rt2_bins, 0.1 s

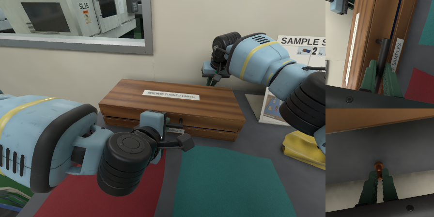R 785 -279 41, 32 -6 -94, 17 99 0, 11. L 522 -40 75, 79 -40 -46, -45 12 -88, 14. Base. Head -5 40. Camera 242 -7 372, 76 -7 -64, -9 -100 0

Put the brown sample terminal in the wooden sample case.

0 126 129 137 128 128 128 235 128 128 128 128 128 128 227 128 128 128 128 128
